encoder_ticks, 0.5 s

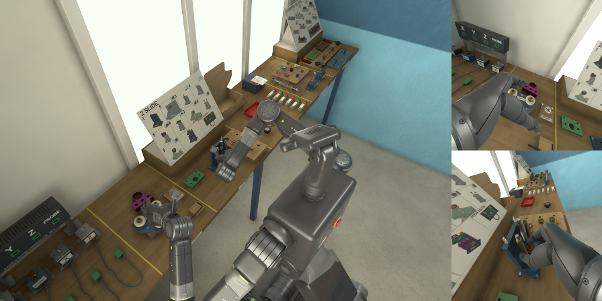R joints 107 3 -121 102 -116 107 27, 511 -77 103, 77 -5 -64, -5 -100 1, 0, tips 16 36 124, 16 57 126, 6 45 63, -10 43 56, -22 42 51. L joints 12 62 13 137 52 -76 95, 441 303 214, 49 -59 -64, -77 -64 0, 96, tips 15 12 123, 21 -106 124, 4 -106 125, -13 -107 122, -28 -104 102. Torso joints 282. Base. Camera -135 552 1145, 46 -48 -74, -74 -67 -2
3265,2084,672,3203,723,3266,2360,0,16,36,124,16,57,126,6,45,63,-10,43,56,-22,42,51,2185,2749,2196,3604,2638,1183,3127,96,15,12,123,21,-106,124,4,-106,125,-13,-107,122,-28,-104,102,282,0,0,2048

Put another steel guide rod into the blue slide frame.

3252,2080,663,3198,715,3261,2368,0,18,48,120,18,45,121,6,45,63,-10,43,55,-22,42,51,2185,2748,2196,3604,2637,1184,3127,96,15,12,123,21,-106,124,4,-106,125,-13,-107,122,-28,-104,102,282,0,0,2048
